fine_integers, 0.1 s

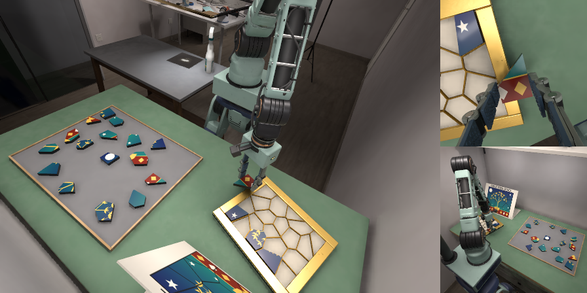R 335 227 75, 0 0 -100, -28 -96 0, 48. Base. Camera 754 327 628, -62 -33 -71, -56 82 11
33471,22705,7499,-31088,4457,-11,4797,0,0,0

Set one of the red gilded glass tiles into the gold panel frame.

31594,27217,6728,-31030,4586,19,4326,-9,23,0
